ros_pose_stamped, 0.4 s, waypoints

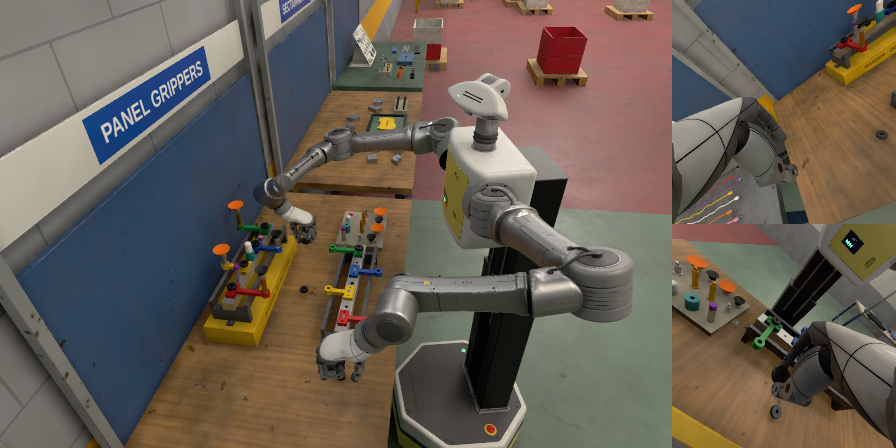R 597 -130 172, 1 1 -100, -99 17 0, 13, tips 15 30 134, 16 69 135, 7 48 68, -11 46 60. L 503 552 332, 0 0 -100, -98 20 0, 26, tips 14 -21 134, 16 -80 136, 7 -47 80, -11 -44 71. Base. Camera 499 1125 1134, -1 -81 -58, -100 5 -5
right_pose: {position: {x: 0.5966, y: -0.1295, z: 0.1724}, orientation: {x: -0.644, y: 0.765, z: 0.002, w: 0.005}}
right_gripper: {position: 0.0130}
right_thumb: {thumb_x: 0.0152, thumb_y: 0.0298, thumb_z: 0.1339}
right_index: {index_x: 0.0163, index_y: 0.0695, index_z: 0.1349}
right_middle: {middle_x: 0.0071, middle_y: 0.0484, middle_z: 0.0677}
right_ring: {ring_x: -0.0108, ring_y: 0.0462, ring_z: 0.0603}
left_pose: {position: {x: 0.5027, y: 0.5522, z: 0.3322}, orientation: {x: 0.632, y: -0.775, z: -0.001, w: 0.000}}
left_gripper: {position: 0.0262}
left_thumb: {thumb_x: 0.0138, thumb_y: -0.0212, thumb_z: 0.1339}
left_index: {index_x: 0.0164, index_y: -0.0804, index_z: 0.1356}
left_middle: {middle_x: 0.0068, middle_y: -0.0468, middle_z: 0.0797}
left_ring: {ring_x: -0.0109, ring_y: -0.0437, ring_z: 0.0714}
base: {forward: 0.0000, left: 0.0000, turn_left: 0.000}

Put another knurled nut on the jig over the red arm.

right_pose: {position: {x: 0.5384, y: 0.0265, z: 0.1747}, orientation: {x: -0.689, y: 0.725, z: 0.002, w: 0.004}}
right_gripper: {position: 0.0000}
right_thumb: {thumb_x: 0.0152, thumb_y: 0.0468, thumb_z: 0.1289}
right_index: {index_x: 0.0186, index_y: 0.0543, index_z: 0.1300}
right_middle: {middle_x: 0.0070, middle_y: 0.0477, middle_z: 0.0682}
right_ring: {ring_x: -0.0108, ring_y: 0.0456, ring_z: 0.0605}
left_pose: {position: {x: 0.5025, y: 0.5523, z: 0.3321}, orientation: {x: 0.632, y: -0.775, z: -0.001, w: 0.000}}
left_gripper: {position: 0.0263}
left_thumb: {thumb_x: 0.0136, thumb_y: -0.0208, thumb_z: 0.1344}
left_index: {index_x: 0.0158, index_y: -0.0801, index_z: 0.1356}
left_middle: {middle_x: 0.0068, middle_y: -0.0466, middle_z: 0.0798}
left_ring: {ring_x: -0.0109, ring_y: -0.0439, ring_z: 0.0710}
base: {forward: 0.0002, left: 0.0000, turn_left: 0.000}
